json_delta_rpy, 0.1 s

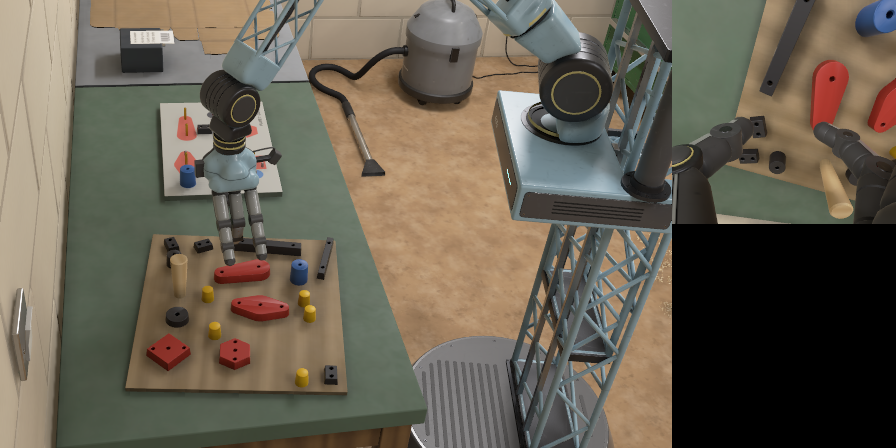R 702 162 961, 0 -1 -100, -38 93 -1, 63, tips 0 -44 176, 30 124 157, 0 42 178, -30 123 159. Base. Camera 540 1535 2031, -3 -79 -61, -100 -3 9

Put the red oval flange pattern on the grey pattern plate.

{"arm": {"position": {"x": -11.8, "y": 23.4, "z": -4.5}}}
